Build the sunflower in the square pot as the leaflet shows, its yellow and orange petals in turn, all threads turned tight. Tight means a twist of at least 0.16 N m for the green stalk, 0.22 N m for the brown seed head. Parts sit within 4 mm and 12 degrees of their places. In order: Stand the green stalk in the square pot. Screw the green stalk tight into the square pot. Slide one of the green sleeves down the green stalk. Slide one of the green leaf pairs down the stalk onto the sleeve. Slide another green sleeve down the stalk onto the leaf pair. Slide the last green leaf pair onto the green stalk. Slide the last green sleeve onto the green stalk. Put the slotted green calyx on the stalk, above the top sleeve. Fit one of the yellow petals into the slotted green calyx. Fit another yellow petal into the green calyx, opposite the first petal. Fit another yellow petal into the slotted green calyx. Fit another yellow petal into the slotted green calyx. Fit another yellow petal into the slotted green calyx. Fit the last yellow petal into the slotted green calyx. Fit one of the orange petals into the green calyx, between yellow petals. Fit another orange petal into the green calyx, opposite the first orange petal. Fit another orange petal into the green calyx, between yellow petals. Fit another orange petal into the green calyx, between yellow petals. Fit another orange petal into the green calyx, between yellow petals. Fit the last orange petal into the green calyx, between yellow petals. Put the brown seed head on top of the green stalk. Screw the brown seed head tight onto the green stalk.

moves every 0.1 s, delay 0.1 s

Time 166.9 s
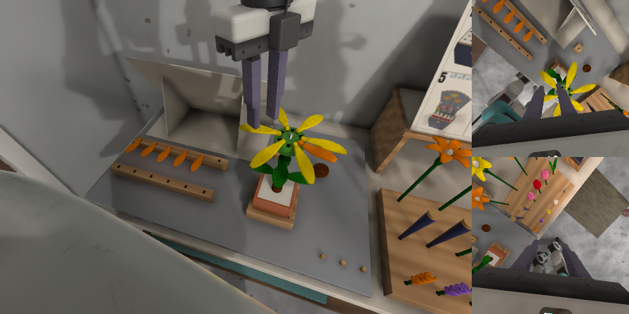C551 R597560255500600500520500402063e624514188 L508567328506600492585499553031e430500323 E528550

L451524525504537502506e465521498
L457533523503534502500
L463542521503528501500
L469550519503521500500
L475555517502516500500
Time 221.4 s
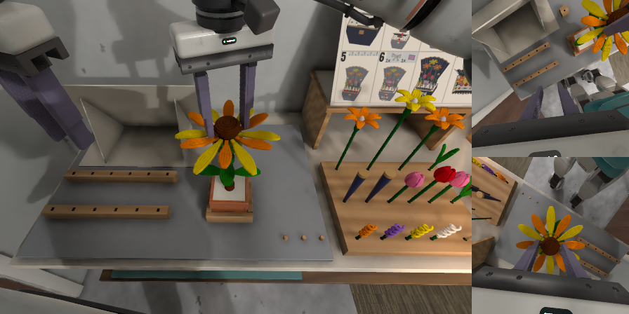C550 R495570327501600498411500454056e558518291 L438561310500600500594500465038e375507271 E511550

R500500501502468501460
R500500500500489500460
hold
R499500500500500500460
R500500500500500500490
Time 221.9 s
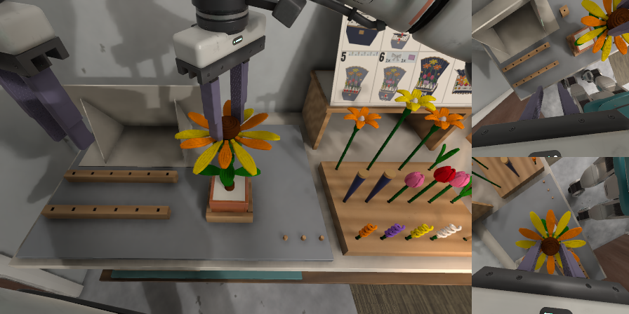C550 R495570327500600500435500424047e560518292 L438561310500600500594500465038e375507271 E511550

R500500500500504500490
R500500500500523500490
R500500500500544500500
R500500500500554500500
R500500500500556500500e501493498
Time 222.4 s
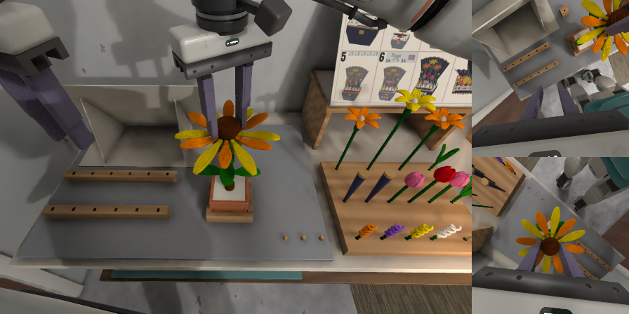C550 R495570327500600500409500459047e560518291 L438561310500600500594500465038e375508271 E511550

R500500500500555500500
R500500500500555500500
R500500501500556500500
R500500500500556500500
R500500500501555500500
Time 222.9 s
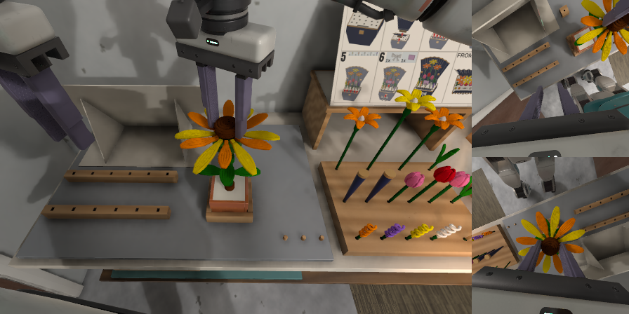C550 R495570327500600500419500559047e559515291 L438561310500600500594500465038e375508271 E511550

R500500500500555500500
R500500501500556500500
R500500500500556500500
R500500500500555500500
R500500500500555500500e500490496
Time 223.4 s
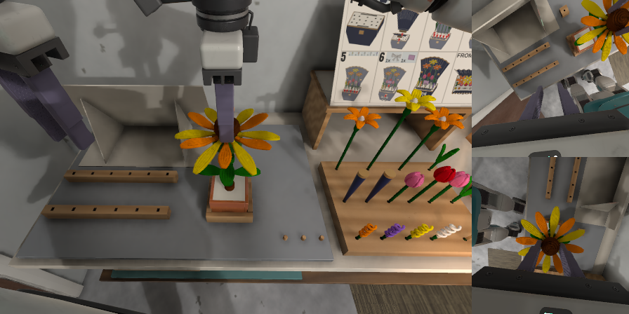C550 R495570327500600500500500600047e560512290 L438561310500600500594500465038e375508271 E511550

R500500500500556500500
R500500500500556500500
R500500500500555500500
R500500500500555500500
R500500500500556500500
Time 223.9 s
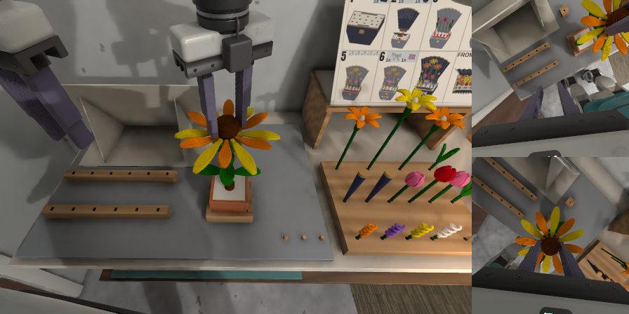C550 R495570327500600500586500551047e559507288 L438560310500600500594500465038e375507271 E511550

R500500500500556500500
R500500500500555500500
R500500500500555500500
R500500500500556500500
R500500500500556500500
